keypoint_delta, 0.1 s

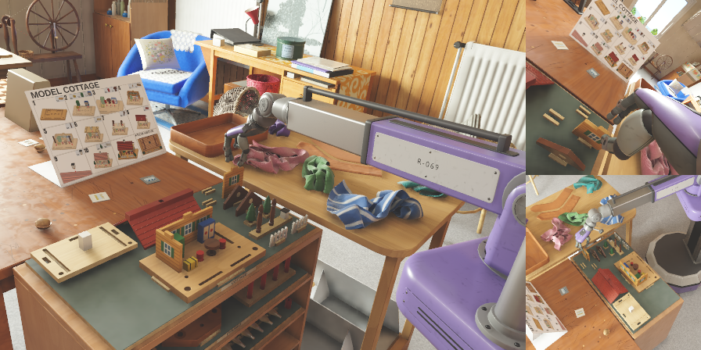R -27 560 1253, 0 100 0, -76 0 65, 27, tips 15 27 122, 24 68 123, 6 69 123, -9 31 78, -18 32 70. Base. Camera 692, 5 43 90, 99 -10 0

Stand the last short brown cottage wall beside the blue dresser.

R500501500497501503504501498t500504500i500497500m500497500r500500500l500500500 B500500500
